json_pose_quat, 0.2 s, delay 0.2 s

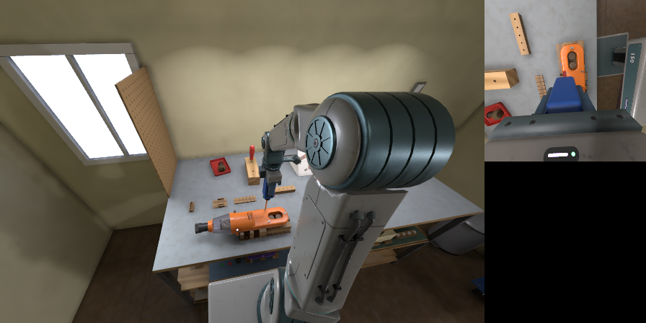R 419 -48 1017, -1 -3 -100, -100 5 1, 42. Base. Head -10 40. Camera 6 136 1528, 75 -13 -64, -17 -99 0
{"arm": {"position": [0.419, -0.048, 1.017], "rotation": [0.013, 0.689, -0.725, 0.006], "gripper": 0.042}, "base": [0.000, 0.000, 0.000], "head": [-0.171, 0.701]}

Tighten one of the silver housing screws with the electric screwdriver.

{"arm": {"position": [0.420, -0.048, 1.018], "rotation": [0.013, 0.691, -0.723, 0.007], "gripper": 0.032}, "head": [-0.172, 0.701]}
